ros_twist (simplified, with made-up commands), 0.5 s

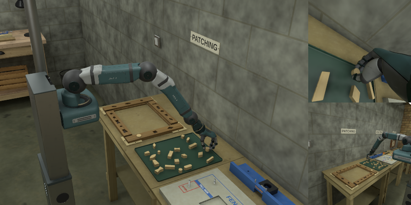R 707 -225 39, 0 0 -100, 94 -35 0, 18, tips 15 28 125, 21 61 126, 4 61 126. Base. Camera -255 -1377 1073, 42 78 -46, 88 -47 0

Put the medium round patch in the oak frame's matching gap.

twist: {linear: {x: 0.001, y: 0.001, z: 0.017}, angular: {x: 0.00, y: 0.00, z: 0.00}}
gripper: {position: 0.004}
thumb: {thumb_x: 0.000, thumb_y: 0.000, thumb_z: 0.000}
index: {index_x: 0.000, index_y: 0.000, index_z: 0.000}
middle: {middle_x: 0.000, middle_y: 0.000, middle_z: 0.000}
cmd_vel: {linear: {x: 0.000, y: 0.000}, angular: {z: 0.000}}
